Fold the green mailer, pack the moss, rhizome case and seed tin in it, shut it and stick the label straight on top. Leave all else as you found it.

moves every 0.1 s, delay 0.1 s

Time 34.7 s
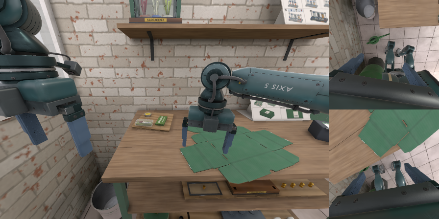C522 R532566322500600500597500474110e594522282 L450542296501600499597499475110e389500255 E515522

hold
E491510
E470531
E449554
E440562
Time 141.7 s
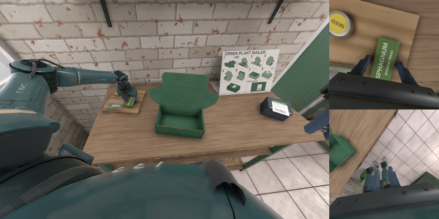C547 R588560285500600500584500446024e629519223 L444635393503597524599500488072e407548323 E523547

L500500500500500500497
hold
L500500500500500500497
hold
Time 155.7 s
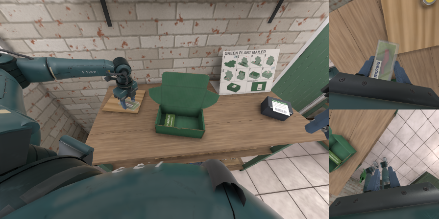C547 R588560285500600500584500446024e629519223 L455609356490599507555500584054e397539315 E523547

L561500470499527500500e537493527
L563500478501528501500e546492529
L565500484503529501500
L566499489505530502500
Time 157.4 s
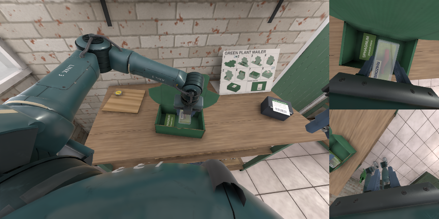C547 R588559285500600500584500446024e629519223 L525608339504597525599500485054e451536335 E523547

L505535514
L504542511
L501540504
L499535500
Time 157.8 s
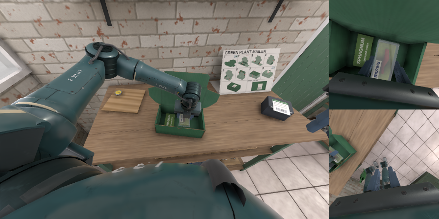C547 R588559285500600500584500446024e629519223 L527621343504597525599500486054e454541335 E523547

L499531499
L500525499
L500519500
L500511500
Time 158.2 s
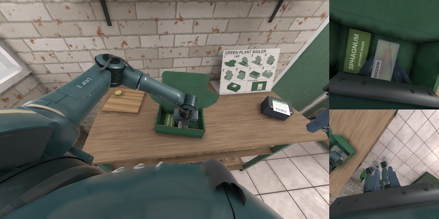C547 R588559285500600500584500446024e629519223 L527634343504597525599500486054e456549335 E523547

hold
hold
L500500500500500500512
hold
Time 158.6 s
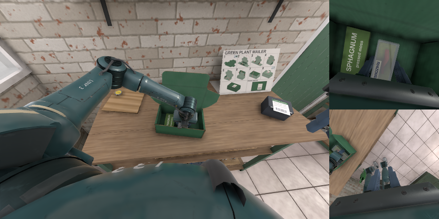C547 R588559285500600500584500446024e629519224 L527635343504597526599500486054e457550335 E523547

hold
hold
L500496500
L500478500
L499458499500500500504
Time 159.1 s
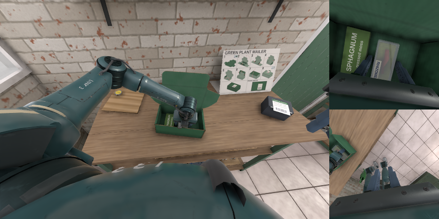C547 R588559285500600500584500446024e629519223 L527635343504597526599500486066e457550335 E523547

L491445497501500500500
L480444495503500500516
L462456495507500499500
L445471496508500499506
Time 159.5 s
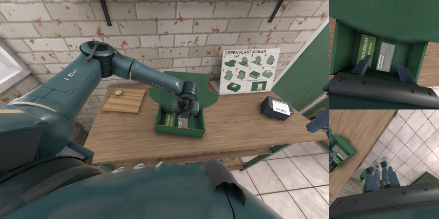C547 R588559285500600500584500446024e629519223 L523614342505596528599500485079e449538335 E523547

L435486500503498501500e437487488
L432495505495496502500
L431500509490496503500
L432502512489496504500
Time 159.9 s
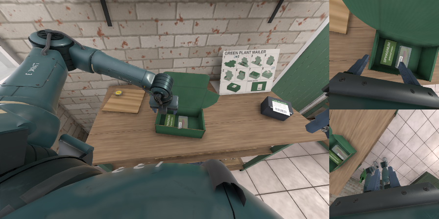C547 R588560285500600500584500446024e629519223 L497607342504595532599500488085e423533330 E523547

L433503516490495504500
L435503520491495503500
L437501526493496503500e466504472
L440501533495496504500
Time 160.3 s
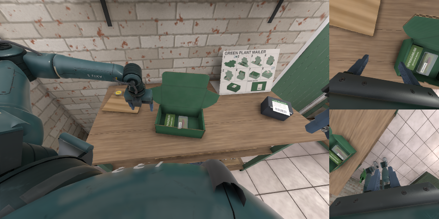C547 R588560285500600500584500446024e629519223 L469607349499598517600503494085e400536317 E523547

L445501540498496504500
L449502545501497503500
L452502550504497503500
L455502553507497503500
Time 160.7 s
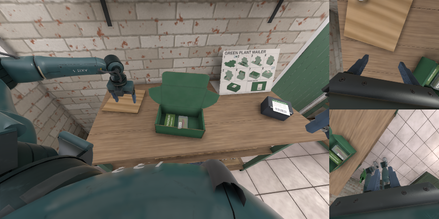C547 R588559285500600500584500446024e629519223 L446607365494599513600506499085e392538310 E523547

L457502556510498503500e504499504
L458503556512498503500e506498506
L461503551512498503500
L467504543511499503500
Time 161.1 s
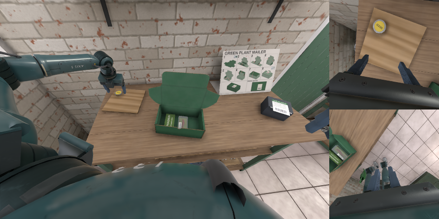C547 R588560285500600500584500446024e629519223 L426609388490596525599509504085e394538311 E523547

L478502531508499502500
L488501519505500501500
L495500509503500501500
L499500504
